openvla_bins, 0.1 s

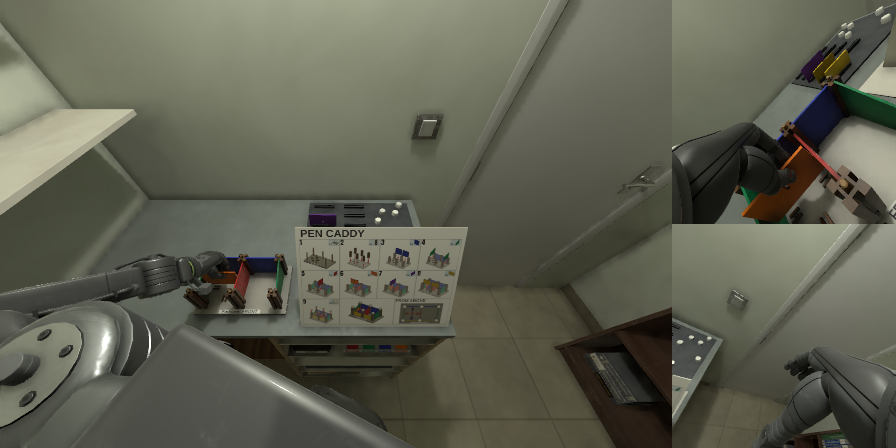R 429 -118 252, 0 66 75, 39 -69 61, 81, tips 13 -10 103, 18 89 104, 3 90 105, -11 90 102, -24 88 86. L -319 143 636, 3 63 78, -18 77 -62, 0, tips 13 -35 104, 18 -46 105, 4 -45 105, -10 -42 102, -23 -41 92. Base. Head 23 49. Camera 679, 0 -66 -75

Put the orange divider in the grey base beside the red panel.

128 128 128 128 128 128 255 128 128 128 128 128 128 128 128 128 128 128 128 128 128 128 128 131 132 127 128 128 0 128 128 128 128 128 128 128 128 128 128 128 128 128 128 128 128 128 128 128 128
